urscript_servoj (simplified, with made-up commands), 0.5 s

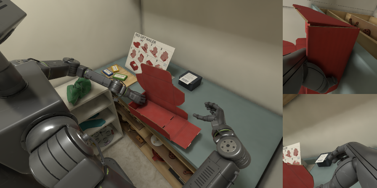R joints 11 42 11 97 98 -60 16, 533 -304 1026, 13 90 -41, 99 -8 14, 62, tips 13 2 105, 18 77 105, 4 77 105, -11 77 102, -23 78 91. L joints 54 42 -89 103 22 -26 -11, 521 64 807, 66 3 -75, -4 100 0, 4, tips 13 -32 103, 18 -48 104, 2 -48 104, -11 -47 101, -23 -47 91. Torso joints 731. Base. Camera 124 -425 1488, 45 55 -70, 74 -67 -6
right: servoj([0.1930, 0.7389, 0.1974, 1.6898, 1.7127, -1.0508, 0.2876])
right: rq_move(60)
right: set_thumb([0.013, 0.002, 0.105])
right: set_index([0.018, 0.077, 0.105])
right: set_middle([0.004, 0.077, 0.105])
right: set_ring([-0.011, 0.077, 0.102])
right: set_little([-0.023, 0.078, 0.091])
left: servoj([0.9393, 0.7409, -1.5591, 1.7939, 0.3784, -0.4547, -0.1952])
left: rq_move(244)
left: set_thumb([0.013, -0.032, 0.103])
left: set_index([0.018, -0.048, 0.104])
left: set_middle([0.002, -0.048, 0.104])
left: set_ring([-0.011, -0.047, 0.101])
left: set_little([-0.023, -0.047, 0.091])
set_torso([0.731])
set_base([0.000, 0.000, 0.0000])

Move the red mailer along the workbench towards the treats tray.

right: servoj([0.3153, 0.7435, -0.1041, 1.8640, 1.2998, -0.9818, 0.6276])
right: rq_move(59)
left: servoj([1.0631, 0.9453, -1.7120, 1.7788, 0.5406, -0.2200, -0.3104])
left: rq_move(255)
left: set_thumb([0.013, -0.053, 0.093])
left: set_index([0.016, -0.038, 0.099])
left: set_middle([0.003, -0.041, 0.101])
left: set_ring([-0.010, -0.045, 0.100])
set_base([0.000, 0.000, -0.0002])
